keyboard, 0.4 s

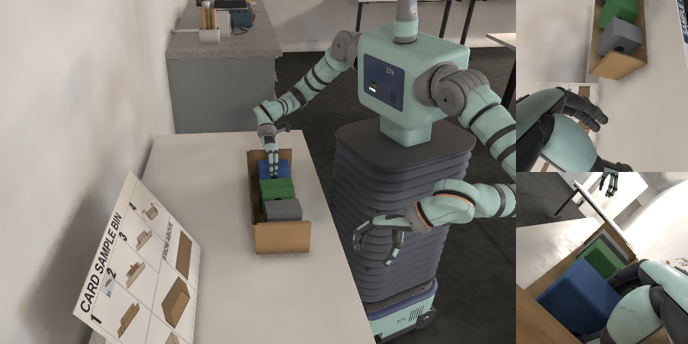R 44 710 1140, 2 95 -31, 5 -31 -95, 51, tips 13 7 105, 17 71 105, 4 71 106. L 244 619 651, -33 91 -27, 75 8 -65, 50, tips 13 -8 104, 18 -70 105, 3 -71 105. Base. Camera 1511, 0 53 85, 100 1 0

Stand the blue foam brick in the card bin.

R> r2 z21 thumb 0 -12 -1 index 0 12 0 middle 0 13 0 L> x1
